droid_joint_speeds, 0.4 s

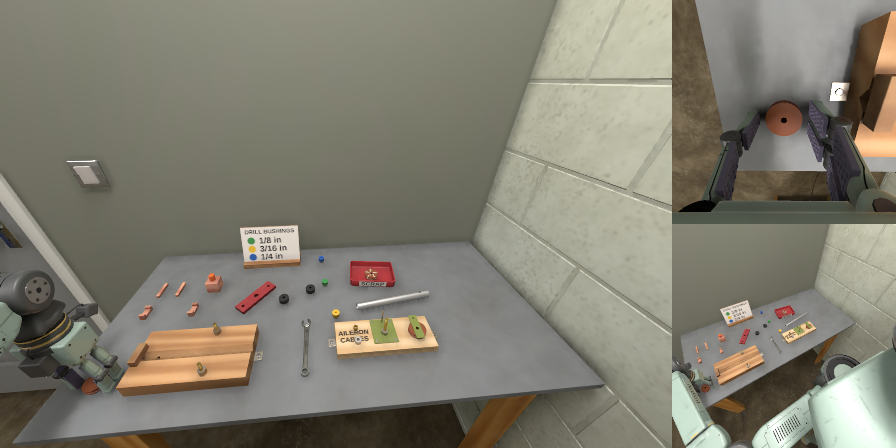R joints -103 94 87 86 86 93 12, 510 500 19, 0 0 -100, 9 -100 0, 57. Torso joints 599. Base. Camera 246 0 548, 86 0 -51, 0 -100 0

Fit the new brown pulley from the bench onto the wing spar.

[0.01, 0.01, 0.01, -0.01, 0.00, 0.01, 0.00, 0.71, 0.000, 0.000, 0.000, 0.000]
